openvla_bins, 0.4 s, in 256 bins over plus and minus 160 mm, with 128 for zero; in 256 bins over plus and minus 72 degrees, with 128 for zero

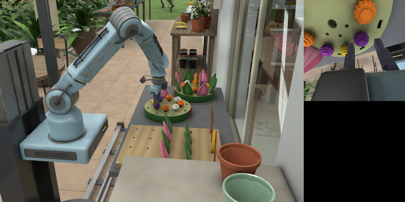R 32 -10 1445, 0 92 39, -34 37 -86, 39. Base. Camera 629, -1 -92 -40

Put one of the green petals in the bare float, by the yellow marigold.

131 133 73 119 79 107 3 128 128 128
